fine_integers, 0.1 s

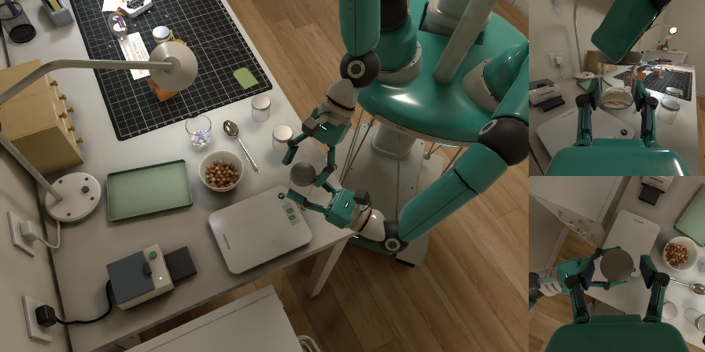R 528 -251 979, 58 -20 -79, -32 -95 0, 70. L 529 -256 918, -12 -98 18, -99 13 0, 49. Camera 961 -189 1720, -46 -16 -87, -35 94 1
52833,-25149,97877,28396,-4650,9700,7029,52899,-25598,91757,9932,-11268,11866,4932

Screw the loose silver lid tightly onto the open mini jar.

52800,-25166,97733,28656,-4377,9068,7029,52889,-25603,91745,9935,-11266,11861,3965
